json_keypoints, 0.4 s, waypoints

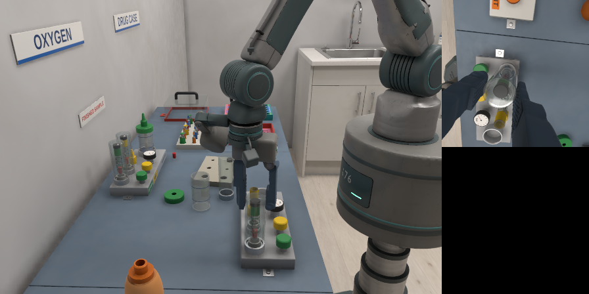R 524 153 150, 0 1 -100, 89 -47 0, 42. Base. Camera 722 763 549, -22 -89 -40, -97 24 -2
{"arm": {"points": [523.9, 151.9, 270.2, 496.5, 167.4, 150.3, 551.4, 138.5, 150.1]}, "base": [0.0, 0.0, 0.000]}

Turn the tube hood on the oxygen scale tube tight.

{"arm": {"points": [517.8, 145.8, 269.8, 500.6, 170.0, 149.9, 534.3, 121.4, 149.8]}, "base": [-0.1, 0.1, 0.000]}
